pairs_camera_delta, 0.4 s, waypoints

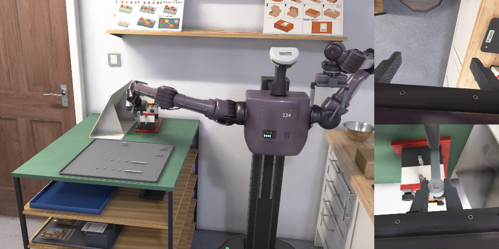R -278 -64 2139, 3 44 90, -100 -3 5, 23. L 559 -82 1479, -2 94 33, 99 5 -10, 110. Base. Camera 779, 2 -95 -33

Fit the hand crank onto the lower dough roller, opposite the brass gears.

R: position x=+11 y=+11 z=+5 rotation rx=-0.2 ry=+0.1 rz=+0.1 grip=-22 | L: position x=+0 y=+0 z=+0 rotation rx=-0.1 ry=+0.0 rz=+0.0 | base forward=+0 left=+0 turn_left=+0.0
